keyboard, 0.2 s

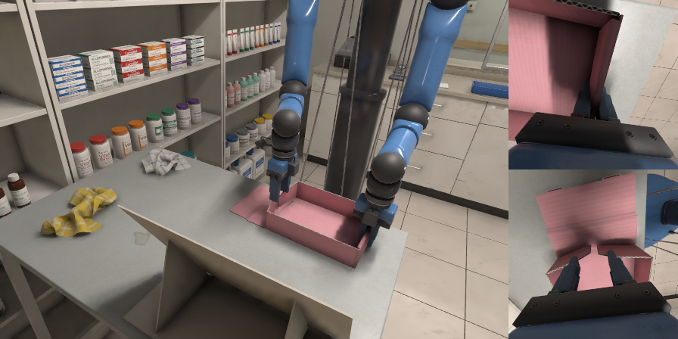R 100 548 820, 0 100 0, 54 0 84, 52. L 328 592 676, -2 100 1, 84 2 -54, 15. Base. Camera 1439, 2 50 87, 100 -4 0

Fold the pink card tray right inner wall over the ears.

L> a1 f1 w1 z15
